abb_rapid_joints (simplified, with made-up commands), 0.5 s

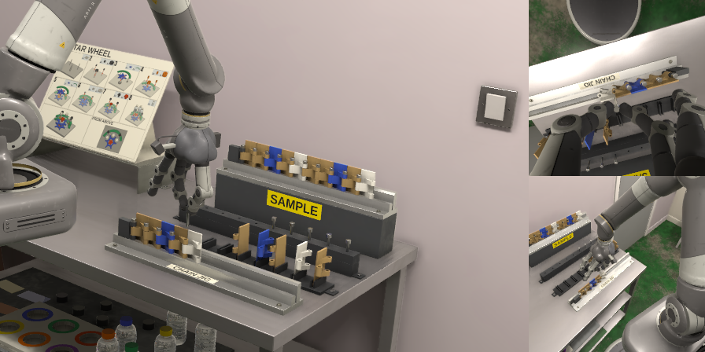R joints 22 24 26 124 -22 40 -83, 497 32 158, 1 6 -100, 8 99 6, 7, tips 0 -16 175, 30 100 175, 0 13 177, -30 94 176. Torso joints 864. Base. Camera -623 -1369 775, 66 69 -29, 74 -67 8
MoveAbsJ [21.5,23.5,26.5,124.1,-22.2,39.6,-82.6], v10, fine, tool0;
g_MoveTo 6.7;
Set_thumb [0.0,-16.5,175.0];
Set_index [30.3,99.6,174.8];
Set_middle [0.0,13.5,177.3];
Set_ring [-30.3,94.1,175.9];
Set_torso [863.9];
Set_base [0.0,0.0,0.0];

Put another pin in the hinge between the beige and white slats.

MoveAbsJ [21.7,23.4,26.5,124.6,-22.1,39.7,-82.8], v10, fine, tool0;
g_MoveTo 0.0;
Set_thumb [0.0,-8.5,171.9];
Set_index [30.3,99.3,175.0];
Set_middle [0.0,0.4,171.9];
Set_ring [-30.3,94.1,175.8];
Set_base [-0.1,0.0,0.0];
